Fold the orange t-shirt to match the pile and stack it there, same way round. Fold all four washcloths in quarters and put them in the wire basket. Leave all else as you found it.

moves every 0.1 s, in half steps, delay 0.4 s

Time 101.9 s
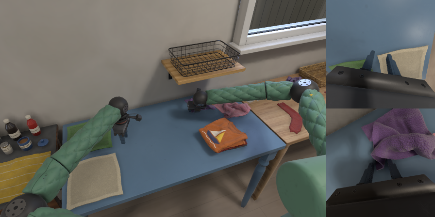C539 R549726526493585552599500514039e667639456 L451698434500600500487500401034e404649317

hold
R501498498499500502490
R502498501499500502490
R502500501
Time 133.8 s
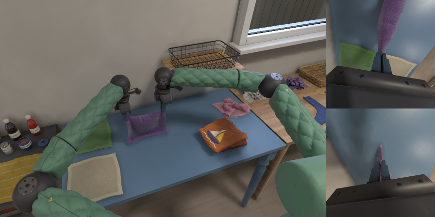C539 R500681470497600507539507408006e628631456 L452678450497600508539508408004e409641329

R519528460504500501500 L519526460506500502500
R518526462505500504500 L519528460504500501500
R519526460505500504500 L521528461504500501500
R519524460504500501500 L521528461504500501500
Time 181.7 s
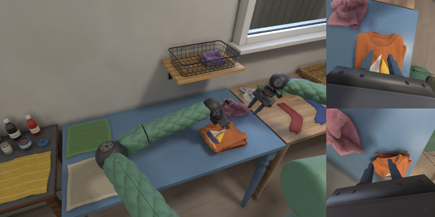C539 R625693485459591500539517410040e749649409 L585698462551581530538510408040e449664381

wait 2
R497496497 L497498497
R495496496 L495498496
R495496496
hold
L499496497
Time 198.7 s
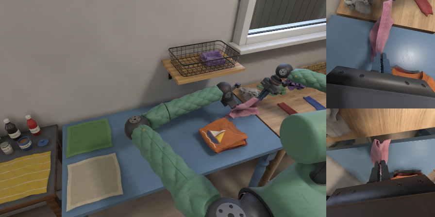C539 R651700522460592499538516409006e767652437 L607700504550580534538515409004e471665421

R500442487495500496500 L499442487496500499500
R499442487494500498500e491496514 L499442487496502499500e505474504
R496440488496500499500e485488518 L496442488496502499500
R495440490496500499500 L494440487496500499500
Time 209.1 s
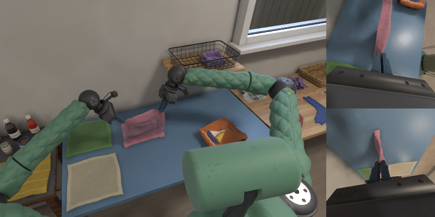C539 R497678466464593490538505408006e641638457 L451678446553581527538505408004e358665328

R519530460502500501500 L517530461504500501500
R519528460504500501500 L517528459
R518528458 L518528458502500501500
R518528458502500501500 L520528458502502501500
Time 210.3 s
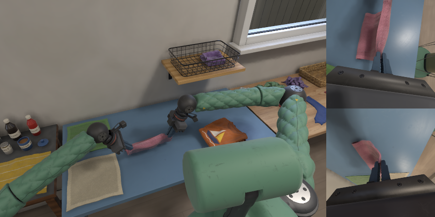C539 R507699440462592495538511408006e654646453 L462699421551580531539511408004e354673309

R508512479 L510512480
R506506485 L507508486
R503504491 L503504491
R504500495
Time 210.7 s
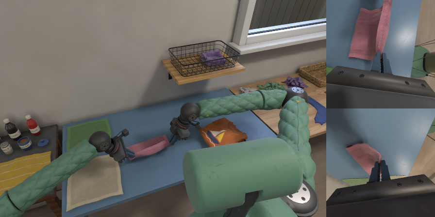C539 R510704433462592495538510408006e656648452 L464704414551580531539511408004e353674304

hold
hold
hold
R502494494 L504494495
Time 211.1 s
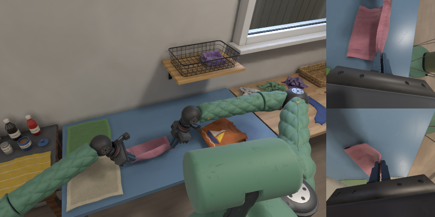C539 R511706430462592495538510408006e656649452 L465706411551580531539511408004e353675302

R507490488498500499500 L507490488498500499500
R510486480496498499500 L510486480496500500500
R512486474494498498500 L514484473496500500500
R513488471494500498500 L515486471494500498500
R516490470494500498500 L514490469494500498500
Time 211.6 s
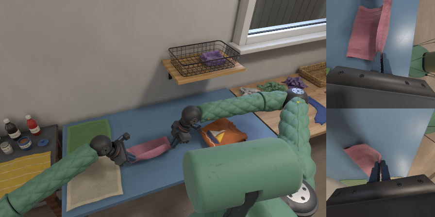C539 R512706430462592494538510408006e657649452 L466706411551580531539510408004e353675302

R516494470494500498500e501498498 L514494469494502498500
R513498471494500498500e504496500 L514498469494502498500
R513502471494500498500 L513502471494500498500
R513504471494500498500 L515504471494500498500
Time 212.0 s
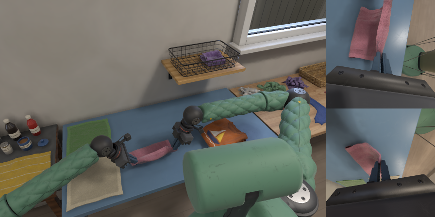C539 R514703424463593491539506408006e658648451 L468703406552581528539506408004e353674301

R510502478 L510500478494500498500
R507502486498498499500 L507502486e500498500
R503500493 L505500493
L501498496
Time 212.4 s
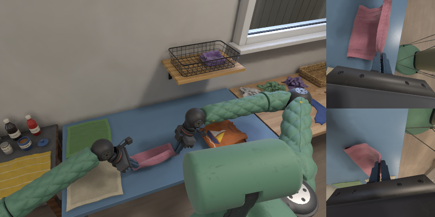C539 R517704418465593487539502408006e659648450 L471704399553581524538503408004e352674299

hold
hold
hold
hold
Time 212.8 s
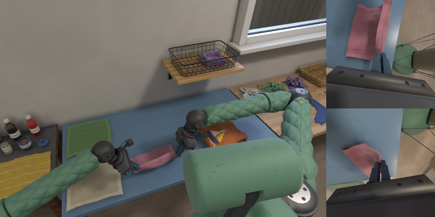C539 R517704416465593485539500408006e659648450 L472704397554581523539500408004e352673298

R501494503 L501494503
R498490506 L497490507
R494482515502502501500 L494482515502500501500
R490474522 L490474522
R486464533504500501500 L486464531504500501500
R483460539504500501500 L483458539504500501500
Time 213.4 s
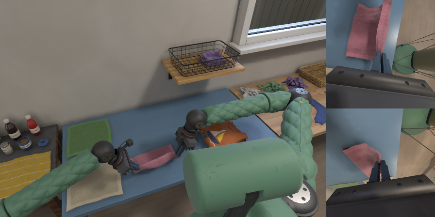C539 R517704416465593485539500408006e659648450 L472704397554581523538500408004e352673298

R481454546506500502500 L481452546504500501500
R480450548506500502500 L480452548504500501500
R478450547505502504500e483482506 L477450549506500502500
R478452547505502504500e483480506 L478452547506500500500
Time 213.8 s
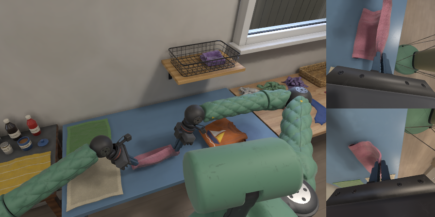C539 R515699421465593487539502408006e658646451 L469699402553581524538502408004e352672301

R480448548506500502500e480482508 L478448547506500502500
R479444550506500502500e478480509 L477444549507500503500e504480536
R480442548507500503500 L480442548507500503500
R478440547507500503500 L480440548507498503500
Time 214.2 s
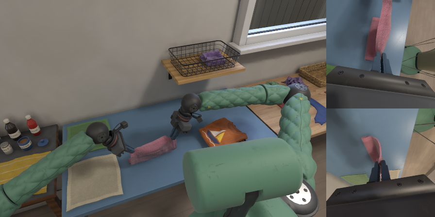C539 R511690432463593490538506408006e656642452 L465690413552581526538505408004e353669307

R478444547506500502500 L480444548506498502500
R479448550506500502500 L479448550506500502500
R479458552507500505500 L479458552507500503500
R476468553507500505500e473490509 L478466554507500503500
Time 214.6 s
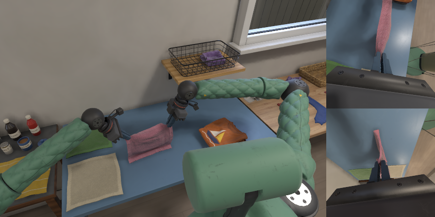C539 R506680441462592493538509408006e652637453 L460680422552580529538509408004e354665313

R479482552507502503500 L476482553507500503500
R479490552507502503500 L477490551507500505500e511500534
R477496549506500502500 L480496548507500505500e509500529
R481498546506500502500 L481496546507498503500
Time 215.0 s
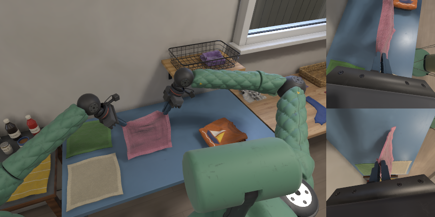C539 R501668454460592498538515409006e648633454 L455668435550580533538514409004e355662320

R483498541506500502500 L483496541506498502500
R486496533506500502500 L486498533506500502500
R488496526506500502500 L488498527
R492498521 L490496522504500501500
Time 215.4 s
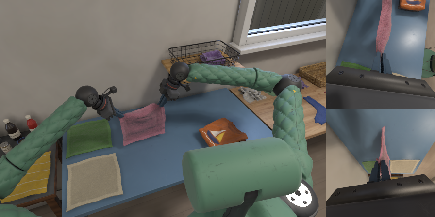C539 R496666465459591502537519409006e644632456 L450666446548580537537519409004e357660326

R494498515 L495496513
R497498507 L497496507
R499496502502500501500 L499496502502500501500
hold
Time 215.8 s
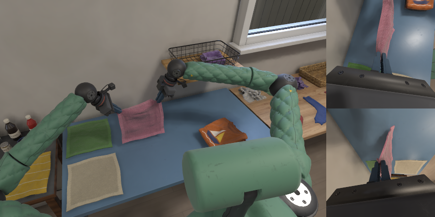C539 R492666473458590505537523410006e640633457 L446666454548579539537522410004e358661330

L503496499
hold
R503498499
hold
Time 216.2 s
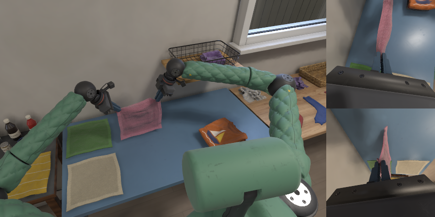C539 R491666476457590506537524410006e639633457 L445666457547579540537524410004e359661331

hold
hold
hold
hold
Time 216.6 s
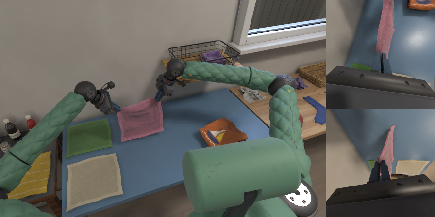C539 R491666476457590506537524410006e639633457 L445666457547578540537524410004e359661331

hold
hold
hold
hold
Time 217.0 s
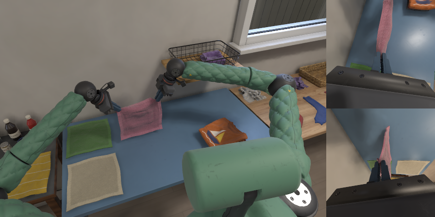C539 R491666476457590506537524410006e639633457 L445666457547578540537524410004e359661331

hold
hold
hold
hold
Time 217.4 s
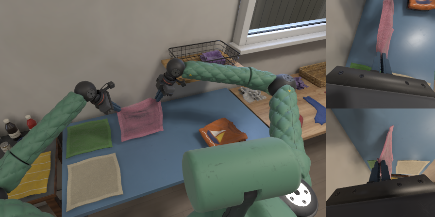C539 R491666476457590506537524410006e639633457 L445666457547578540537524410004e359661331

hold
hold
hold
hold
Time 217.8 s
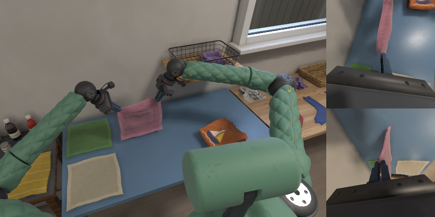C539 R491666476457590506537524410006e639633457 L445666457547578540537524410004e359661331

hold
hold
hold
hold
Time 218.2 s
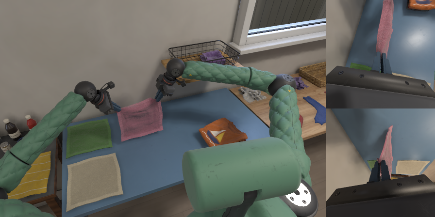C539 R491666476457590506537524410006e639633457 L445666457547578540537524410004e359661331

hold
hold
hold
hold
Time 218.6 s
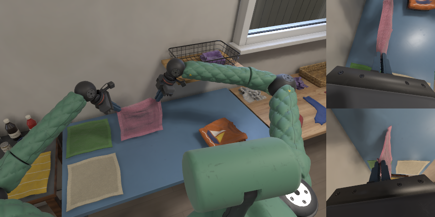C539 R491666476457590506537524410006e639633457 L445666457547578540537524410004e359661331

hold
hold
R501504496 L502504494
R503512493497500501500 L505510491
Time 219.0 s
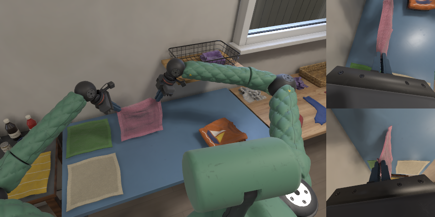C539 R491666476457590506537524410006e639633457 L445666457547578540537524410004e359661331

R506524485e497514503 L509518482498498499500
R508532478498500499500e501516503 L512524473
R514530467496500499500e506514500 L519524460496500499500
R518528458496500499500 L522524453494500498500
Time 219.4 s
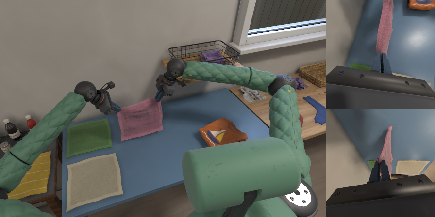C539 R491666476457590506537524410006e640633457 L445666457547578540537524410004e359662331

R523524451496500499500 L526520448
R527524446494500498500 L526520448496500499500
R526524448494500498500 L523522449494500498500e496508482
R523524449494500498500 L525524450494500498500e493506478
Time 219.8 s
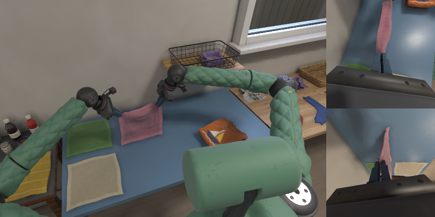C539 R493673471457590504537522410006e642635457 L448671451547579539538522410004e358663327

R524524451 L524526451496502499500
R524528451496498499500 L522528453496502499500
R522528453494498498500e510510497 L523530455494500498500
R522532453494500498500 L520534456494500498500
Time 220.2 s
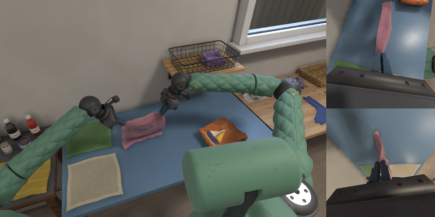C539 R498679461458591501537518409006e647638455 L453677440548580536539518410004e356665321

R523532455494500498500 L520536458494500498500
R524538453494500498500 L522540457495500496500
R520536456494500498500 L520538458
R519536456 L518538458496500499500
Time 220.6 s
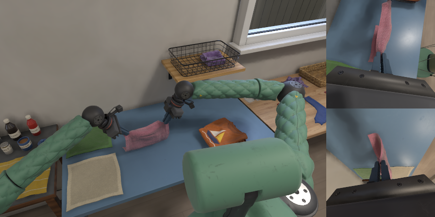C539 R503685450460591498538515409006e651640454 L458683430549580534538515409004e354667315

R519536456497500497500 L518536458496500499500
R518534458497500497500 L519536460496500499500
R517530461496500499500e503514499 L516534463496500499500
R516530463e507514498 L514532467
